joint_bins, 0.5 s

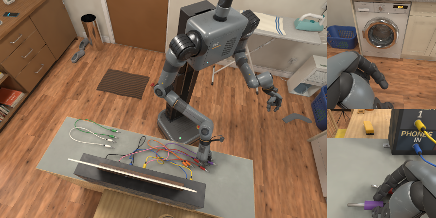R joints -8 19 -23 98 -20 -61 113, 521 -264 34, 41 30 -86, 39 -91 -13, 1, tips 16 35 123, 25 59 125, 6 45 64, -14 42 57. L joints -13 25 -26 125 -19 -80 115, 482 239 167, 48 -30 -83, -35 -93 14, 12, tips 17 -27 123, 25 -66 125, 6 -44 75, -13 -40 67. Torso joints 797. Base. Camera 594 -684 1076, -43 31 -85, 52 85 5

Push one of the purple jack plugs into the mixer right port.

164 108 120 97 123 118 129 0 128 128 128 128 128 128 128 128 128 128 128 128 128 128 128 128 128 128 128 32 128 128 128 128 128 128 128 128 128 128 128 128 128 128 128 128
